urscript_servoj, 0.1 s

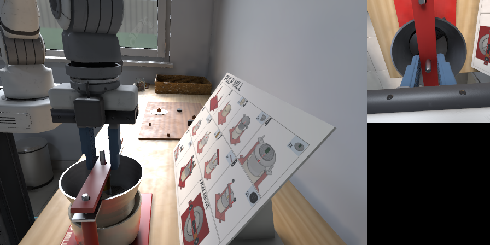R joints 50 38 93 0 49 -142, 436 -441 1015, 0 1 -100, 100 3 0, 26. Torso joints 591. Base. Camera 541 -743 1202, 7 93 -36, 100 -5 6
servoj([0.8671, 0.6630, 1.6219, 0.0072, 0.8623, -2.4755])
rq_move(195)
set_torso([0.591])
set_base([0.000, 0.000, 0.0000])

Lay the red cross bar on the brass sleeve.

servoj([0.8697, 0.6693, 1.6176, 0.0072, 0.8586, -2.4781])
rq_move(255)
set_base([0.000, 0.000, -0.0002])
